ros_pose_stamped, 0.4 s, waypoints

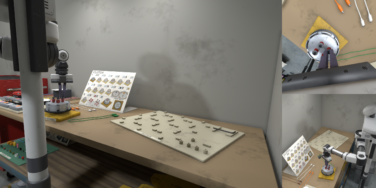R 554 246 127, 0 -1 -100, 82 -57 0, 8. Base. Camera -174 -592 299, 90 42 -14, 43 -90 4
pose: {position: {x: 0.5544, y: 0.2465, z: 0.1267}, orientation: {x: 0.886, y: 0.464, z: -0.002, w: 0.004}}
gripper: {position: 0.0076}
base: {forward: 0.0000, left: 0.0000, turn_left: 0.000}

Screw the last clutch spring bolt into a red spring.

pose: {position: {x: 0.5543, y: 0.2462, z: 0.1264}, orientation: {x: 0.999, y: 0.041, z: -0.002, w: 0.004}}
gripper: {position: 0.0001}
base: {forward: -0.0006, left: 0.0003, turn_left: 0.000}
